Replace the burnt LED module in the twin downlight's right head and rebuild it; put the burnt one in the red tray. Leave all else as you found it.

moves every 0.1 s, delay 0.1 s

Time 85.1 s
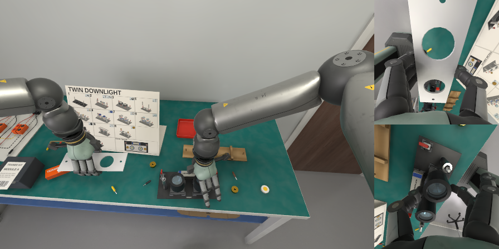C548 R515659322501600500550500413050t500466645i523588640m500534647r477591639e576546318 L420641331500600500500500600048t500537644i523471646m500471646r477471646e373538282 E500548

R501499499500452500500t500508499i500496502m500487498
R501499499500470500500t500503500i500500499m500495500r500501500
Rt500499500i500504498m500501500
R502499499
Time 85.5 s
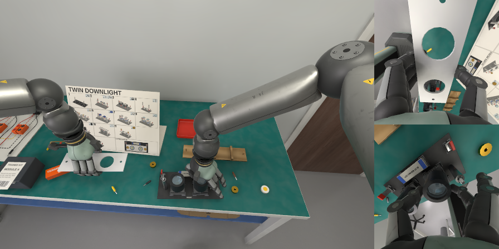C548 R515659322501600500588499453052t500465645i523584642m500535647r477590639e574542319 L420641331500600500500500600048t500537644i523471646m500471646r477471646e373538283 E500548

R502499499500504501500i500502499m500501500e500499499
R501499499500522501500t500499500i500501499m500501500e503503499
R501499499500541500500t500497500i500499500m500503500
R501499499500550500500t500494500i500506496m500505500r500505497
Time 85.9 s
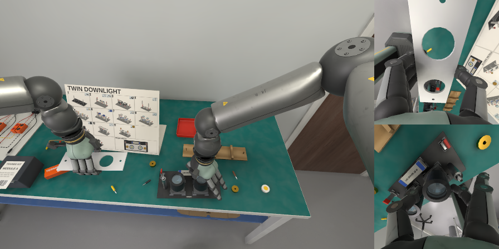C548 R515657322500600500576500435056t500463645i523586642m500536647r477588640e574540318 L420639331500600500500500600048t500537644i523471646m500471646r477471646e373537282 E500548

R502500499500551500500i500509494r500504497
R501500499500551500500i500515489r500509493e505513500
R501500499500551500500i500512490m500501500r500510492
R501499499500551500500
